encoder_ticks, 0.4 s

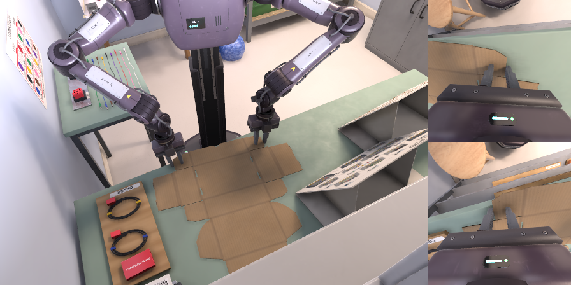R joints 73 51 -104 105 -54 -19 131, 433 -179 866, 13 13 -98, -14 98 11, 27. L joints 70 51 -104 114 -56 -27 152, 386 158 866, 15 -10 -98, -11 99 -12, 26. Torso joints 825. Base. Camera 1094 -66 1764, -63 4 -78, 13 99 -6
2874,2628,864,3247,1428,1835,3539,27,2845,2625,861,3342,1406,1736,3779,26,825,0,0,2048

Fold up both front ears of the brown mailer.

2852,2632,874,3293,1422,1788,3651,26,2871,2628,848,3299,1428,1793,3677,26,825,0,0,2048
